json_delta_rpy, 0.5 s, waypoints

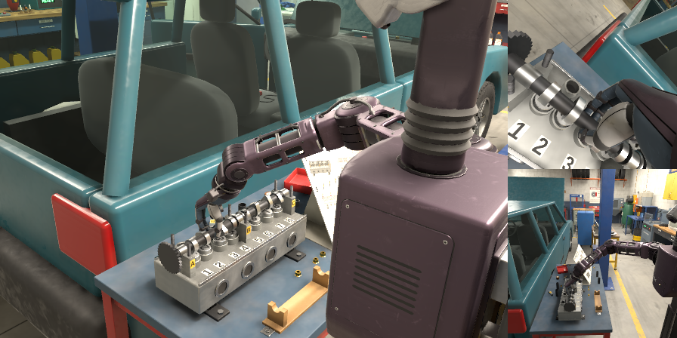R 589 -222 955, -16 0 -99, 99 0 -16, 17, tips 12 25 104, 20 54 106, 5 54 107, -8 36 47, -18 35 43. Base. Camera -105 471 1559, 58 -70 -41, -76 -64 2

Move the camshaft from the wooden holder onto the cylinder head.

{"arm": {"position": {"x": -0.4, "y": 0.5, "z": 2.1}, "grip": 0.51, "thumb": {"thumb_x": -0.1, "thumb_y": -12.2, "thumb_z": 0.0}, "index": {"index_x": -0.3, "index_y": 12.3, "index_z": -1.0}, "middle": {"middle_x": 0.0, "middle_y": 12.4, "middle_z": -1.2}, "ring": {"ring_x": 0.0, "ring_y": -1.5, "ring_z": 4.7}, "little": {"little_x": 0.0, "little_y": -1.5, "little_z": 4.1}}, "base": {"forward": 0.0, "left": -0.1, "turn_left": 0.0}}
